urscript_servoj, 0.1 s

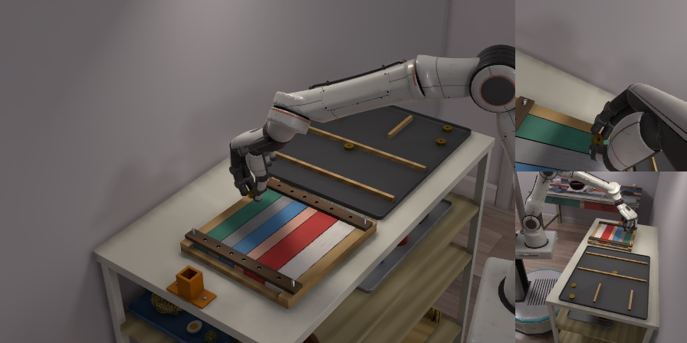R joints -4 18 95 -47 49 46, 720 -14 90, 0 0 -100, 83 -56 0, 16, tips 22 47 176, 34 83 178, 8 85 178, -14 61 79, -31 60 72. Torso joints 378. Base. Camera 121 1349 1132, 33 -77 -55, -93 -37 -4
servoj([-0.0783, 0.3111, 1.6530, -0.8139, 0.8602, 0.8001])
rq_move(225)
set_thumb([0.022, 0.047, 0.176])
set_index([0.034, 0.083, 0.178])
set_middle([0.008, 0.085, 0.178])
set_ring([-0.014, 0.061, 0.079])
set_little([-0.031, 0.060, 0.072])
set_torso([0.378])
set_base([0.000, 0.000, 0.0000])

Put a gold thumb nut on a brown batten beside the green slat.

servoj([-0.1485, 0.3994, 1.5298, -0.8407, 0.9280, 0.8301])
rq_move(253)
set_thumb([0.023, 0.060, 0.173])
set_index([0.032, 0.077, 0.176])
set_middle([0.008, 0.078, 0.175])
set_little([-0.030, 0.059, 0.072])
set_base([0.000, 0.000, 0.0001])
